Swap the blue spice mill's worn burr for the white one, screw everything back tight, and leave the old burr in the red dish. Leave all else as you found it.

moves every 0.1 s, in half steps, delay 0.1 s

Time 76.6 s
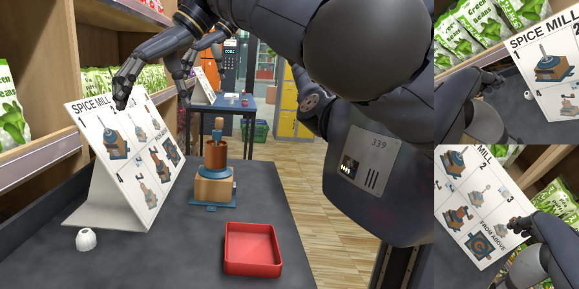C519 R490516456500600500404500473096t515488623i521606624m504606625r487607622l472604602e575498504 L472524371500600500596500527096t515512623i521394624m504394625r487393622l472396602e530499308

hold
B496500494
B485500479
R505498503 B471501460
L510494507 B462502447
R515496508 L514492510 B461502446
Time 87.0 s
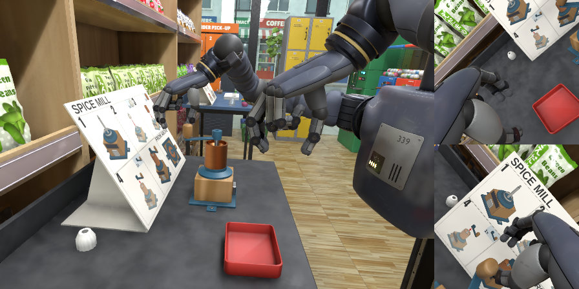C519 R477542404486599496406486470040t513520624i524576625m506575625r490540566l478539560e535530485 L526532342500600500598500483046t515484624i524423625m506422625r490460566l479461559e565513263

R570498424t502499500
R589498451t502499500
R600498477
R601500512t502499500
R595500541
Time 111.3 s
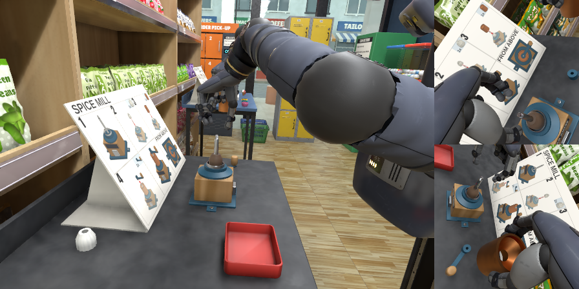C519 R510533465500600500438501421051t517514625i524580625m506580626r490543556l478542551e578530518 L502541411500600500580500440046t515484624i524423625m506422625r490460566l479461559e533512318

L499534498
L501554497
L502560499
L500558500
L500550500
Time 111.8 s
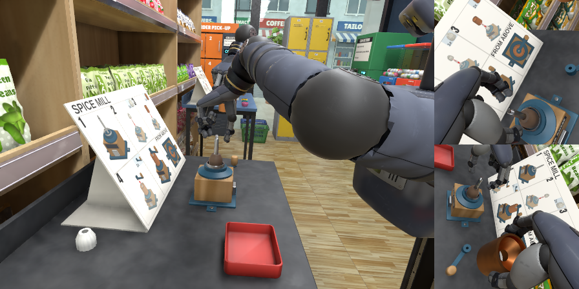C519 R510533465500600500438501421051t517514625i524580625m506580626r490543556l478542551e578530517 L502553411500600500580500440046t515484624i524423625m506422625r490460566l479461559e532518316

L501546497t500495500i500504500m500505500
Rt500513499i499494500 L499542498
L500536500i500504500m500505500
L503520501t500496500i500504500m500505500
L502508499i500504500m500505500
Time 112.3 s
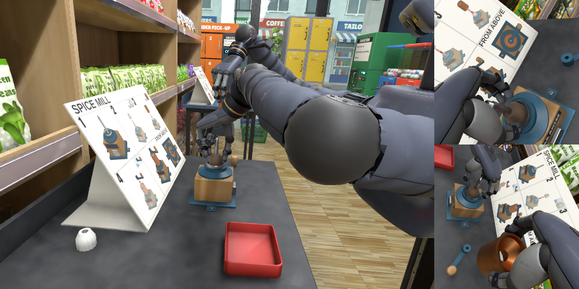C519 R509533465500600500438501421052t517514625i524580625m506580626r490543556l478542551e578530517 L501564411500600500580500440037t515479624i524427625m506427625r490460566l479461559e531523315

Lt500497500i500504500m500505500
Lt500496500i500504500m500505500
Lt500501500i500504500m500501500
Li500504500m500499500
Li500504500
Lt500492499i500501500m500504499
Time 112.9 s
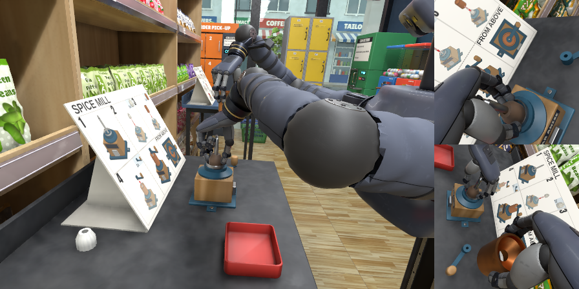C519 R510533465500600500438501421052t517514625i524580625m506580626r490543556l478542551e578530517 L501564411500600500580500440031t515478624i524433625m506431626r490460566l479461559e531524315

L500490500t500489498i499503499m500506498r500500497l501500498
L500466500
Rt499513498m500494498 L500442500t501490498i499505498m500506498r500500497l501499497
L502428499t501488497r500500497
L502424499t501487497i499506498m500507498r500500497l501500498
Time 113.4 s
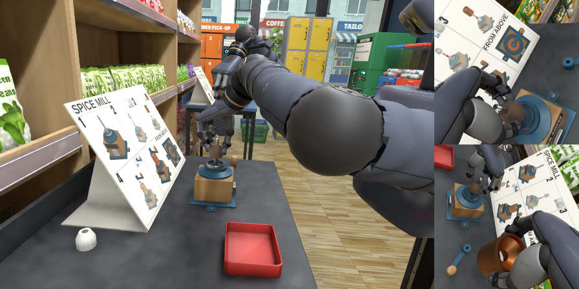C519 R510533465500600500438501421052t517514625i524580625m506580625r490543556l478542551e578530517 L501556411500600500580500440028t515476624i524434625m506433625r490460563l479461556e531520316

L502422499r500500497l500500498
Rt500515498i499493499m500493499 L505428487t501486497m499508498r500500497l500500498
L513446458t501484496i499507498m499509497l500500498
Rt501515498 L522472430500502500500t501482495i499508498r500499497l500499498
L528506411l500499498
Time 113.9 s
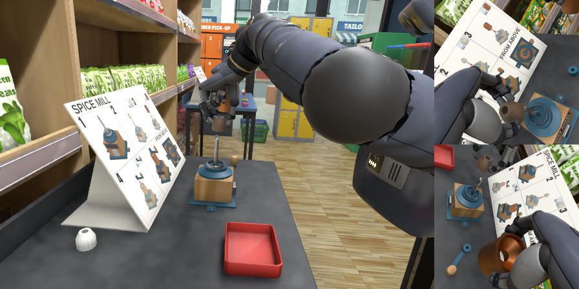C519 R510533465500600500438500421051t516514625i523580625m506580625r490543556l478542551e578530517 L503539405500600500580500439027t515476624i523434625m506433625r490460559l479460553e534511314

L529536407
L528558411r499499499l500499499
L528566416500502500500
L529566417
L528566416499502498500t500483496m500509496r500498499
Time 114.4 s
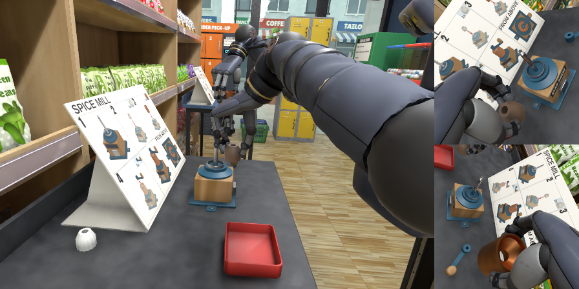C519 R509533465500600500438500421051t516514625i523580625m506580625r490543556l478542551e578530517 L511551381499600501579501438027t516475624i524434625m506433625r490459557l478459551e540519289

L527566416
L526566419
L526564421498502501500
L523554432
L517538452499502498500
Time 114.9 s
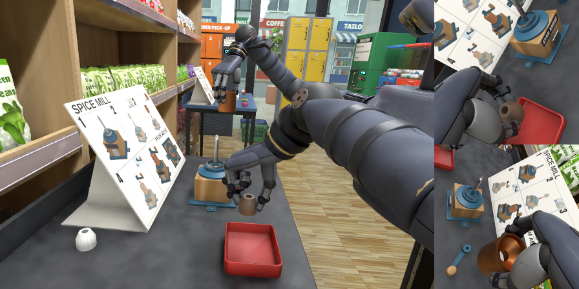C519 R509533465500600500438500421051t516514625i523580625m506580625r490543556l478542551e578530518 L518569359499600500578501437027t515476624i523434625m506433625r490457556l478459551e555532267

L510522471
hold
hold
hold
L500500500
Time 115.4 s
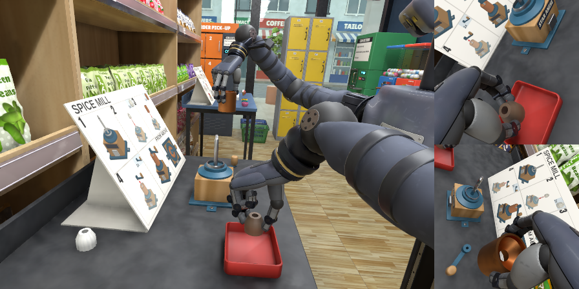C519 R510533465500600500438501421051t516514625i523580625m506580625r490543556l478542551e578530517 L520573354500600500577500437027t515476624i523434625m506433625r490457556l478459551e562535261

L500508500
L501526502
L500540504
L499546503
L500542500501502502500
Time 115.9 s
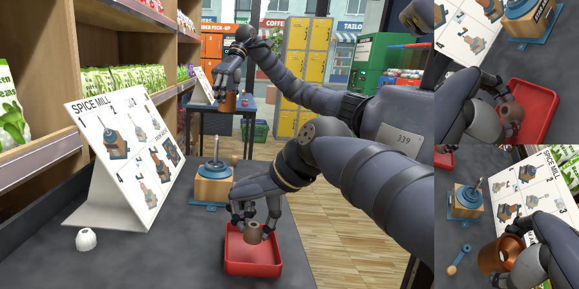C519 R510533465500600500438501421051t516514625i523580625m506580625r490543556l478542551e578530517 L520581354500600500577500437027t515475624i523434625m506433625r490457556l478459551e561539261

L502532499
Rt502514498 L502522499t500489497i500504499m500506498
L500514500t500498500i500501500m500501500
L500506500t500501500i500499500m500499500
Lt500502500i500497500m500497500
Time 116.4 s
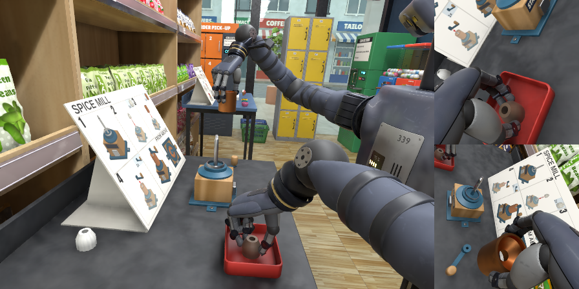C519 R510533465500600500438501421051t517514625i523580625m506580625r490543556l478542551e578530517 L520586354500600500577500436028t515477624i524434625m506433625r490457556l478459551e562542261

Lt500503500i500496500m500496500
Lt500504500i500496500m500496500
Lt500503500m500497500r500501501l500501501
Lt500501500i500497500m500498500r500500503l500501504
Lm500498500r500501504l500501503
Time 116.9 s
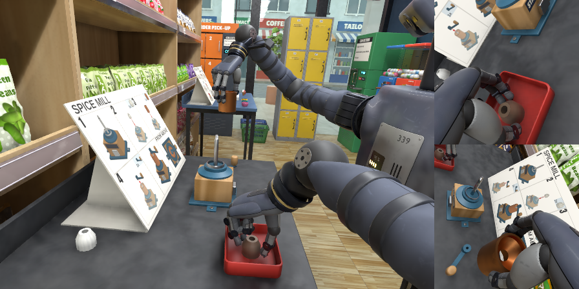C519 R510533465500600500438501421051t517514625i523580625m506580625r490543556l478542551e578530517 L520586354500600500577500436038t515481624i524429625m506428625r490457556l478459552e562542261

L500490500r500503504l501501506
L500468500r500502506l501501504
L497448499500498500500r500500504l501501504
L487440500500496500500r500500504l500500502
Rt499514498 L467448500500494500500t500503500i500496500m500497500
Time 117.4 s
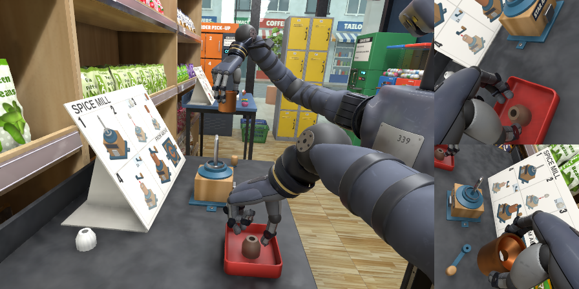C519 R510533465500600500438501421051t517514625i523580625m506580625r490543556l478542551e578530517 L519577354500600500578500437039t515481624i524427625m506426625r490459564l479461559e561538262

R500498500 L434472501500488500500l500500501e474480524
L408492502499482498500m500497500r500500501
L399502502500480500500
L399502502500482500500
L399502502501482502500
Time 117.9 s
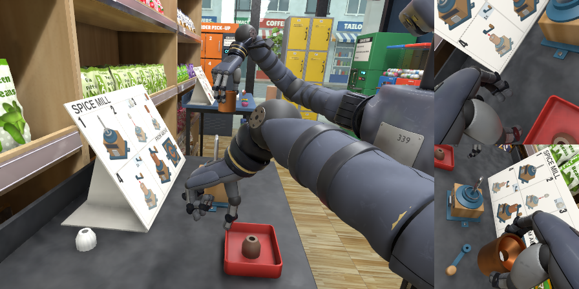C519 R509533465500600500438501421051t516514624i523580625m506580625r490543556l478542551e578530518 L498573355501600500585500448045t515483624i524423625m506423625r490460566l478461560e554536268

L398502500501480502500
L398502500499480503500
L399502502499480503500
R500498500498500501500 L399502502501480502500
L399502502501480502500
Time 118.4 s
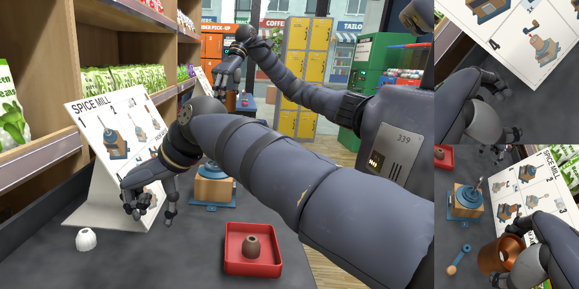C519 R509533465500600500438500421051t516514624i523580625m506580625r490543556l478542551e578530518 L468574355501600500594500466046t515483624i524423625m506423625r490460566l478461560e541536284

L399500502499480503500
L403500502499482503500
L414502501499484503500
L431502500501486502500
L453500500501490502500
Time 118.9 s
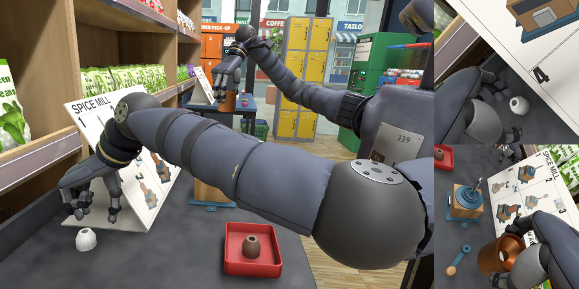C519 R509533465500600500438500421051t516514624i523580625m506580625r490543556l478542551e578530518 L444574355501600500598499481046t515483624i524423625m506423625r490460566l478461560e532535303

L473500500
Rt501514498 L488500499499498503500
hold
hold
hold
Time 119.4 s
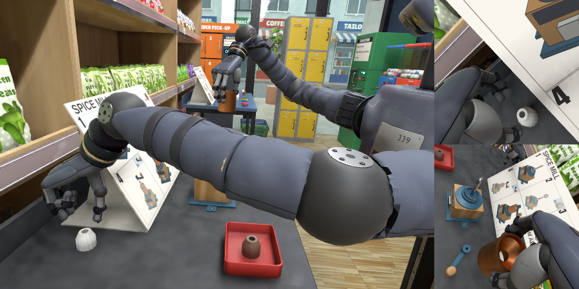C519 R509533465500600500438500421051t516514624i523580625m506580625r490543556l478542551e578530518 L440574355500600500599500484046t515483624i524423625m506423625r490460566l478461560e531534307

L501526502
L502550504t500495500i500503500m500504500
L502558504t500494500i500504500m500505500
L500548500i500504500m500505500
L500530500t500496500i500504500m500505500
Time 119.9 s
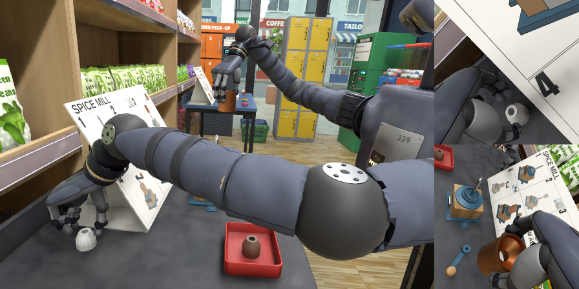C519 R509533465500600500438500421051t516514624i523580625m506580625r490543556l478542551e578530518 L440584356500600500599500484038t515479624i524426625m506426625r490460566l478461560e531538307

L500510500t500496500i500504500m500505500
L502502499t500501500i500504500m500505500
Li500504500m500505500
Li500504501m501500500
Lm500499500
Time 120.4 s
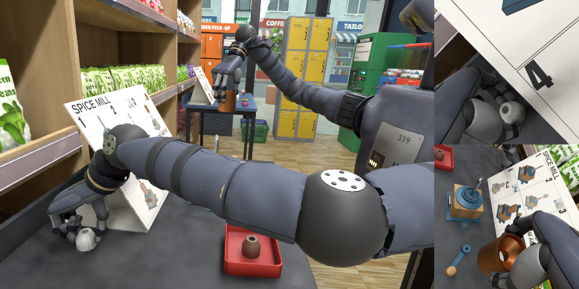C519 R509533465500600500438500421051t516514624i523580625m506580625r490543556l478542551e578530518 L440587356499600500599501484031t515478624i524432625m506433626r490460566l478461560e532540306

Li500505500m500498500
L500500500
L500496500t501494499m500503499r500500499l500500499
L502472499t501489498i499504498m500505498r500500497l501500497
L506446499500502500500i499504499
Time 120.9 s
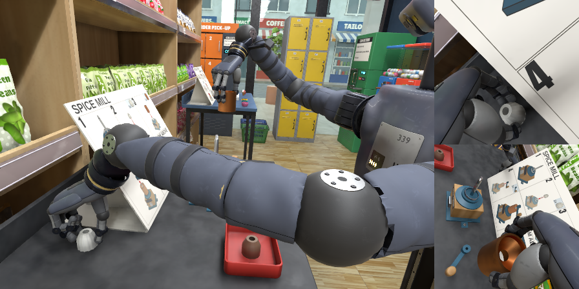C519 R509533465500600500438500421051t516514624i523580625m506580625r490543556l478542551e578530518 L440585356500600500599500484026t515476624i524436625m506433625r490460565l478461559e531539306

L522424496500506500500i499504499m500504499r500500497
L539416494500508500500t500495500i500503500m500503500r500500497l501500497
L551412491500510500500t499503502i500500501m500500502r500500503l500500503
L557412490499512498500t499501502i501502501m500502502
L564410494499514498500t499499501i500503501m500503501
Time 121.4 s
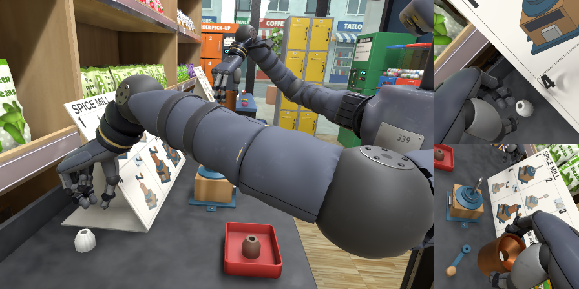C519 R509533465500600500438500421051t516514624i523580625m506580625r490543556l478542551e578530518 L451563354499600500597501476017t515470624i524440625m506437625r490460565l479461559e535529297

L567412501502516499500t500495500i500505500m500505500l500500501
L570420517502516499500t500494500i500506500m500506500
L572432534499516498500t500495500i500506500m500505500
L573448556499516498500t500496500i500506500m500505500
L570466573499516498500t500495500m500506500
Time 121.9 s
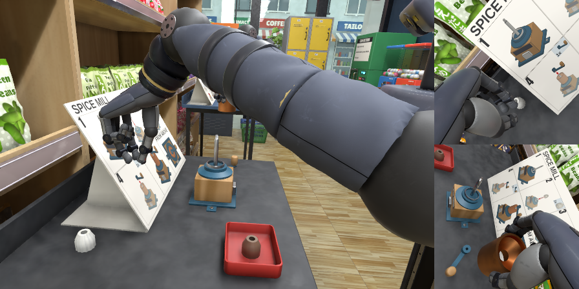C519 R510533465500600500438500421051t516514624i523580625m506580625r490543556l478542551e578530518 L468544359499600500593501463003t515464624i524447626m506444626r490460566l479461560e539521290

L565482584499516498500t500495500m500505500
L560492589502514499500t500495500
L557498592502514499500t500497499i499502499m500502499
L557500592500514500500t501492497i499504498m500505498r500500498l500500498
L558500594500514500500t501492497i499504498r500500497l501500497
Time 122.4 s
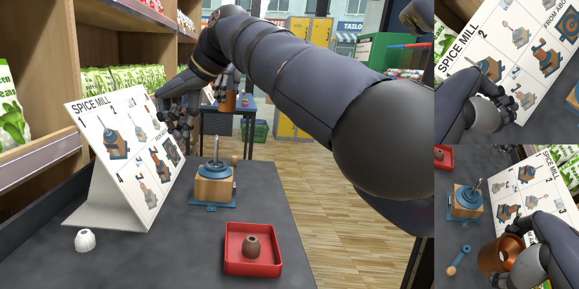C519 R509533465500600500438500421051t516514624i523580625m506580625r490543556l478542551e578530518 L485540383500600500587500451000t515459625i524450626m506449626r490460566l479461560e536517298

L557500592500512500500t500496499i500502499m500502499
L554500590500512500500t500497499r500500497l501500497
L550500582502512499500
Rt502514498 L539500563502510499500r500499498l500499498
L525498539500506500500
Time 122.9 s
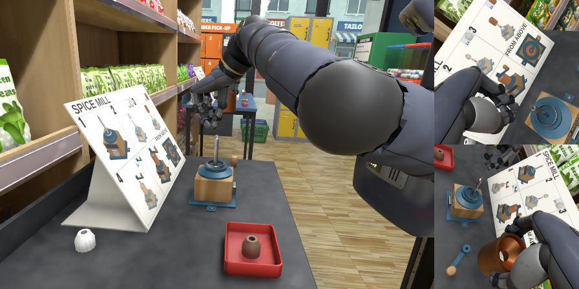C519 R509533465500600500438500421051t516514624i523580625m506580625r490543556l478542551e578530518 L499541407500600500581500441000t515459624i524450625m507450625r490460562l479461555e533514314

L513498518
hold
hold
hold
hold
L490506478500498500500
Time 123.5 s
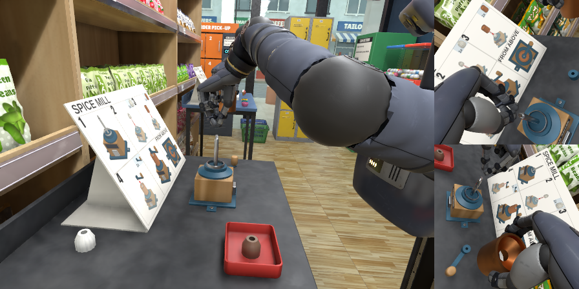C519 R509533465500600500438500421051t517514624i523580625m506580625r490543556l478542551e578530518 L501540411500600500580500440000t515459624i524450625m507450625r491459561l479460555e533513318

L476512454500494500500
Rt499514498 L461520428502488499500
L453524411502486499500
L449524407500484500500
L449526407500484500500
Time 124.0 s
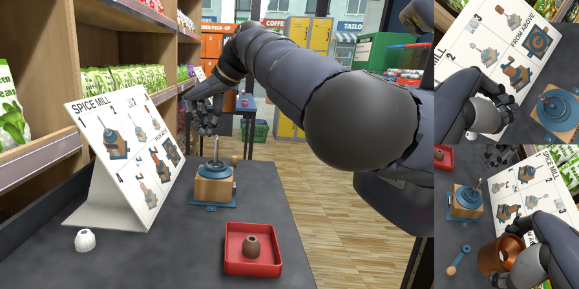C519 R509533465500600500438500421051t517514624i523580625m506580625r490543556l478542551e578530518 L492545394500600501585500447000t515459624i524450625m507450625r491459561l479460555e534518303

L449526407500484500500
L448526405498484501500
L443528410498484501500
L438532417500484500500
L430540427500484500500
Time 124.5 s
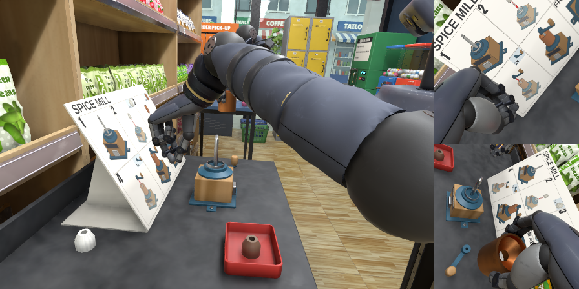C519 R510533465500600500438500421051t516514624i523580625m506580625r490543556l478542551e578530518 L478553369500600500592500460000t515459624i524450625m507450625r491459561l479460555e539524290

L422544438500484500500i499501500
L414548455500482500500t500503500i501495501m500495500r499500501l500500501
L410550470498482501500t500516501i502482502m500483501r500500502l500500502
L407554482498484501500t500524501i501476501m500478501r500501505
L409552490499484503500t500521500i500482500m500478500l500500502
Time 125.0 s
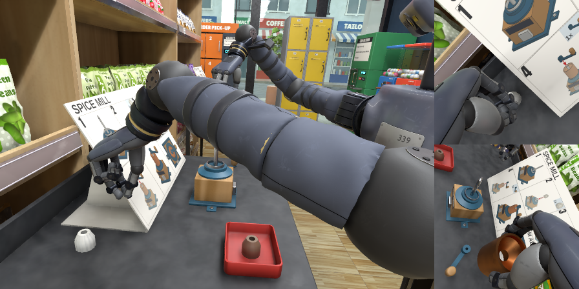C519 R509533465500600500438500421051t516514624i523580625m506580625r490543556l478542551e578530518 L458564356501600500597499474003t515462624i525445626m507444625r490459562l479460556e537529293

L425544496501488502500i498487498r500500502l500500502
L446532499501492502500r500500501
L472516502t500502500
L492504502499498503500l500501501
hold
